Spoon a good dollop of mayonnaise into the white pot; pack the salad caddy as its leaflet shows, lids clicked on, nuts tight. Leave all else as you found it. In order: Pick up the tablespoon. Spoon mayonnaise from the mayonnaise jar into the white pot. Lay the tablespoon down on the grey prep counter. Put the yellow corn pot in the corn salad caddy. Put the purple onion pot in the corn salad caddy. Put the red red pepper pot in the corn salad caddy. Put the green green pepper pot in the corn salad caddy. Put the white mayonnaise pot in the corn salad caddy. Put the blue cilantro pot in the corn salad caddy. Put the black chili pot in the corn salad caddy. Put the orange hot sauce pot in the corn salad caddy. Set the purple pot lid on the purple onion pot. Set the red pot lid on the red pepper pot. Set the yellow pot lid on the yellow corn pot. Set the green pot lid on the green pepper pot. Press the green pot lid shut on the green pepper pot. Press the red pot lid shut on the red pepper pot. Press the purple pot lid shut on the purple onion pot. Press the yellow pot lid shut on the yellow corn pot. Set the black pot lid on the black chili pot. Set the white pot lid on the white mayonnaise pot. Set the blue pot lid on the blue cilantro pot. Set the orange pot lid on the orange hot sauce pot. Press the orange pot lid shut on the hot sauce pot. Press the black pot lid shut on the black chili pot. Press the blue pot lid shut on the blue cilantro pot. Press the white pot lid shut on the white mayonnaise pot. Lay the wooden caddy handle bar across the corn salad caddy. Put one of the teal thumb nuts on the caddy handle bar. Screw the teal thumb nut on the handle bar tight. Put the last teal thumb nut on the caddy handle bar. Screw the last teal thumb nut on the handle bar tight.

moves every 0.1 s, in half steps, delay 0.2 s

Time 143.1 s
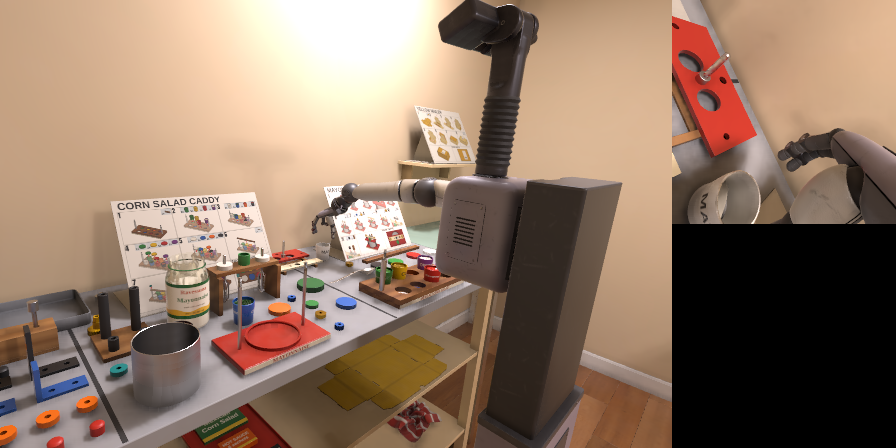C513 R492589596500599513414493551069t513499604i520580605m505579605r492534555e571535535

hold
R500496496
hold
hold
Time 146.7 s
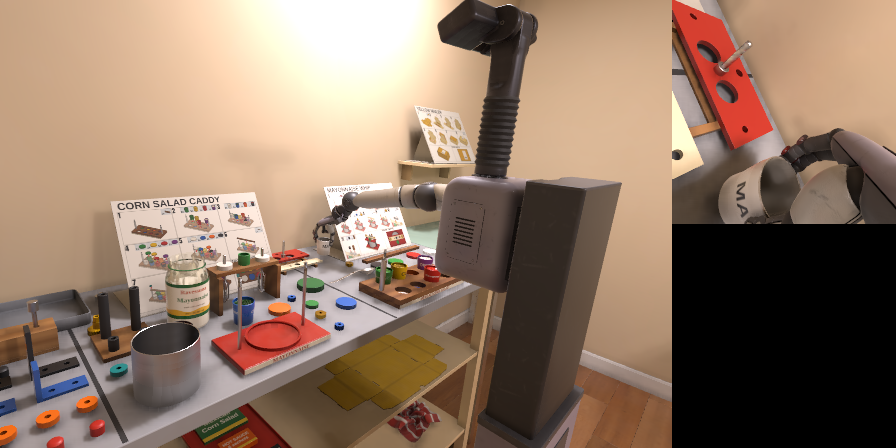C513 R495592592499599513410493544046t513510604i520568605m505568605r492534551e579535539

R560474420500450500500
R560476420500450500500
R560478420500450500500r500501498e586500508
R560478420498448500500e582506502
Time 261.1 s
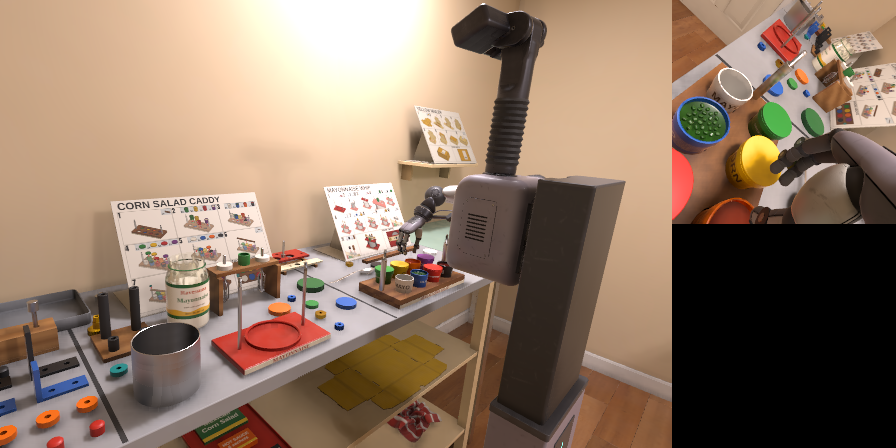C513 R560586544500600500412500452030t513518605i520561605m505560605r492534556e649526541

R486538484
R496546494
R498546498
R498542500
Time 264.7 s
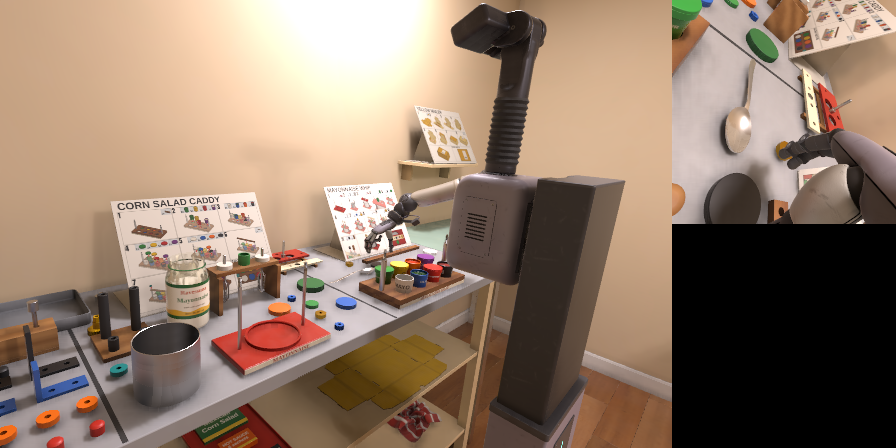C513 R545598581500600500403500476074t513496605i520583605m505582606r492534555e623526551

R502558498
R500550498
R500532498
R500516498
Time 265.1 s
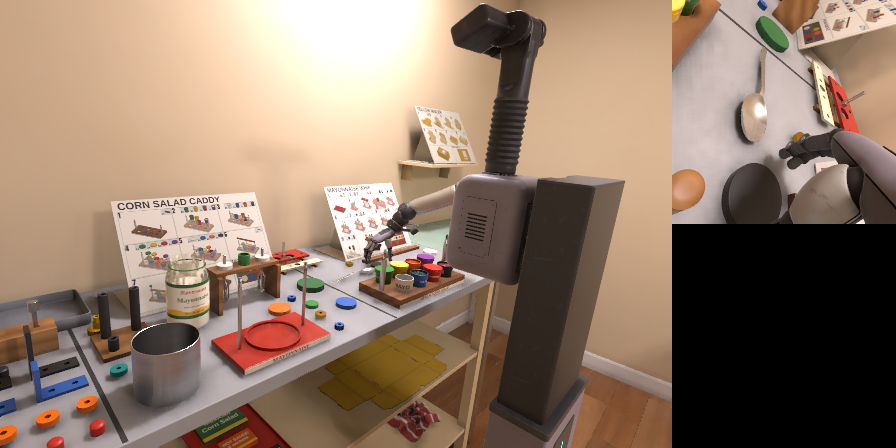C513 R545607581500600500403500476074t513496605i520583605m505582606r492534555e620531552

hold
hold
hold
hold
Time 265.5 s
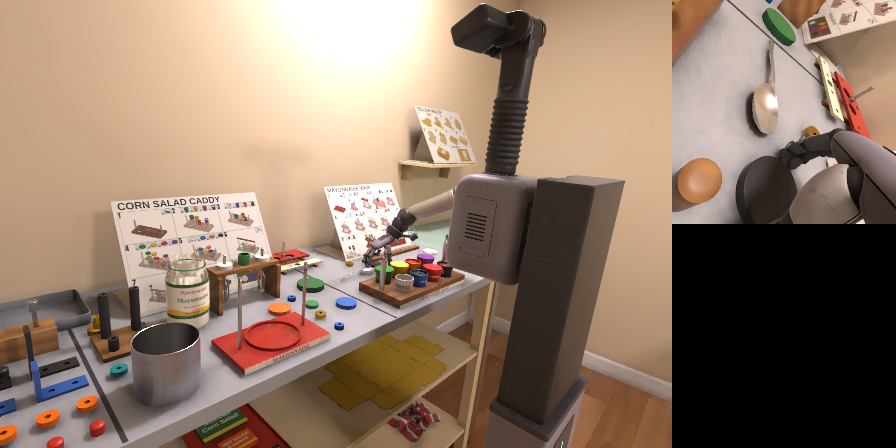C513 R545611582500600500403500476074t513496605i520583605m505582606r492534555e620532552

hold
hold
R500498496
hold
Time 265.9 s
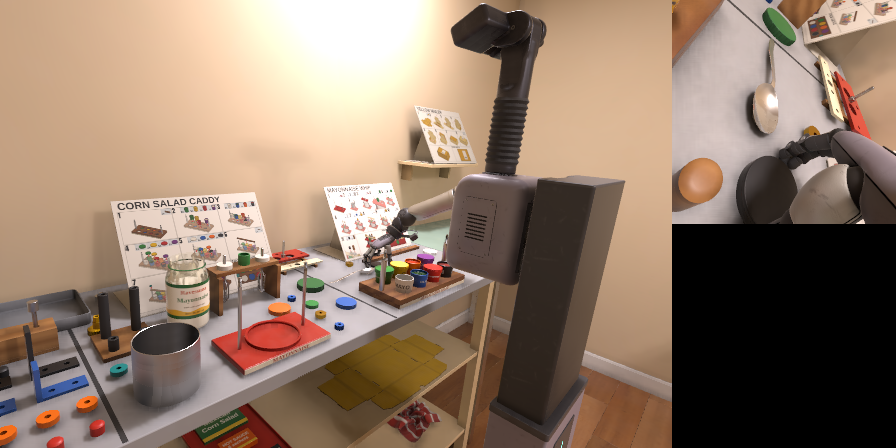C513 R545611582500600500403500476074t513496605i520583605m505582606r492534555e620532552

hold
R500498498
hold
hold
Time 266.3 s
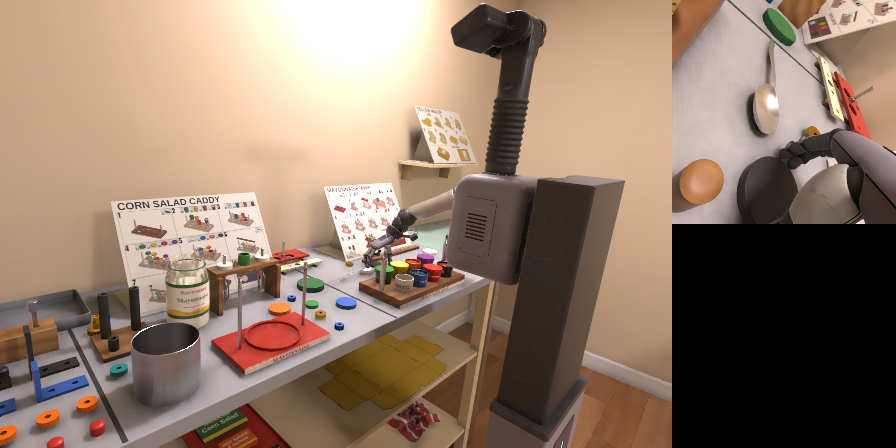C513 R545611581500600500403500476074t513496605i520583605m505582606r492534555e620532552

Rt500505500i500495500m500496500
hold
Ri500496500m500496500
Rt500504500i500496500m500495500
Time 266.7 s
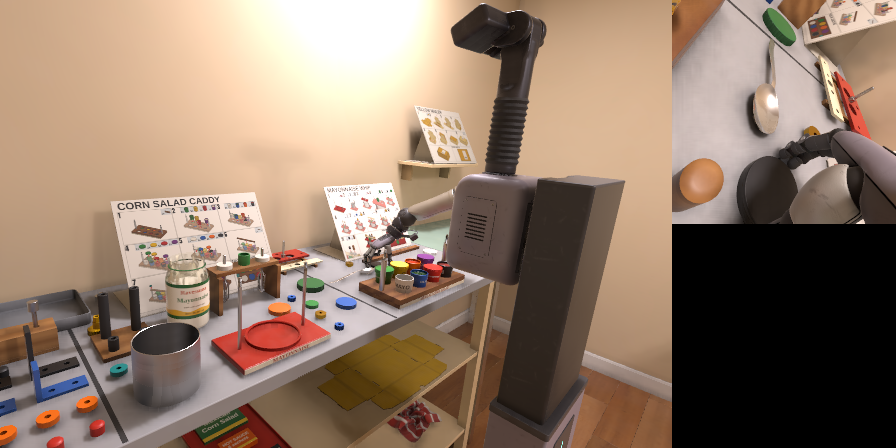C513 R545611581500600500403500476067t513500605i520579606m505580605r492534555e620532552

Rt500504500i500496500m500495500
Rt500504500i500496500m500495500
Rt500504500i500496500m500495500
Rt500504500i500496500m500495500
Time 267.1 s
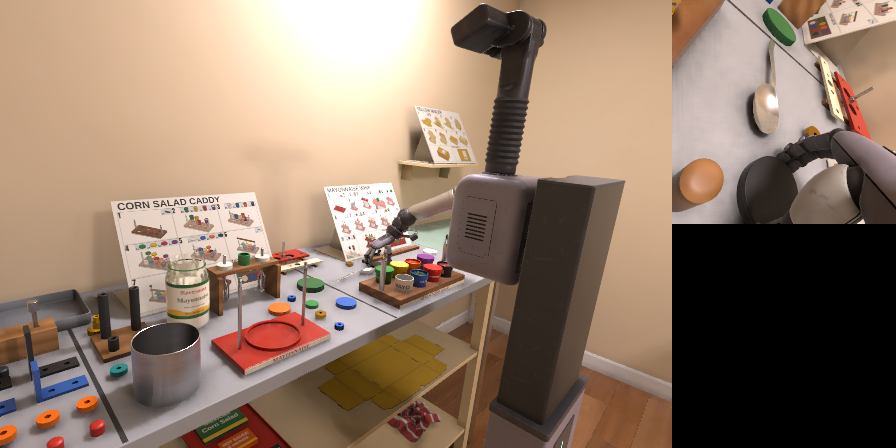C513 R545611581500600500403500476059t513503605i520575605m505575605r492534555e620532552

Rt500499500i500496500m500500499
Rt500505500i500498500m500498499
Rt500516499i499494500m500493499r500500498
Rt501527497i499490499m500488498
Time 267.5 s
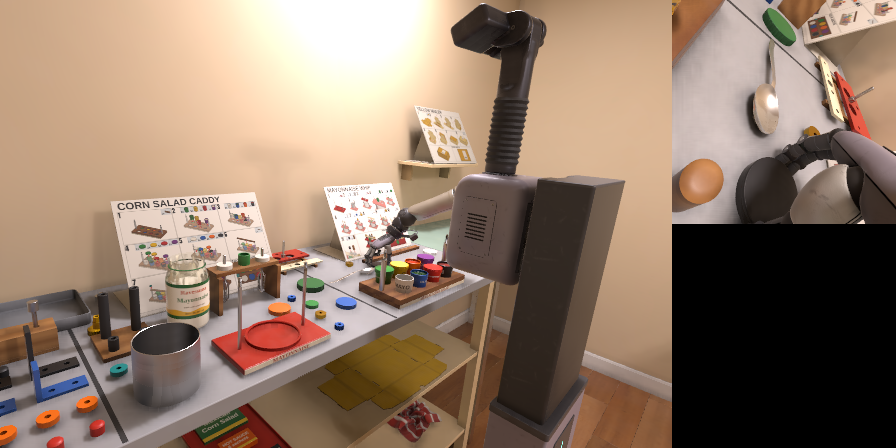C513 R545611581500600500403500476056t513503605i520572605m505573605r492534555e620532552

R500486498t502527496i499488499m500487498r500500497
R500462498t502527496i499486499m500485498
R508432492r500500498
R524406484500504500500m500485497r500500498e558458488
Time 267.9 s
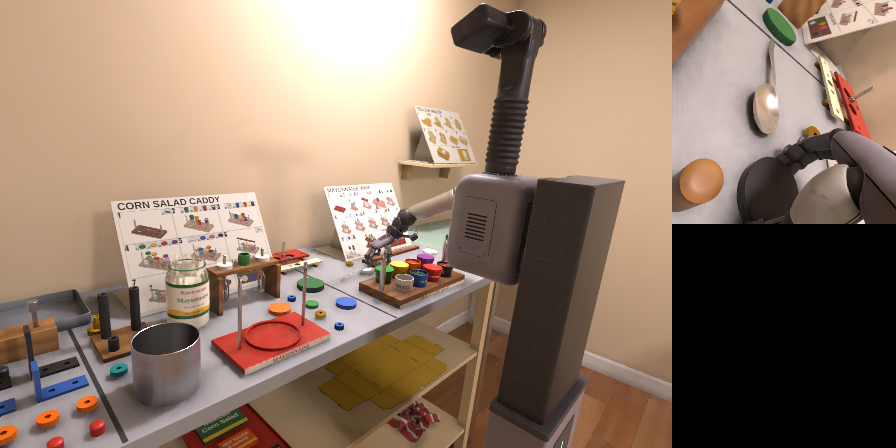C513 R545610581500600500403500476052t513507605i520571605m505572605r492534553e620531552

R550402470500508500500r500500498e590464478
R580416454500512500500
R600436440500514500500t502528495m500486497r500500498
R612454430500516500500
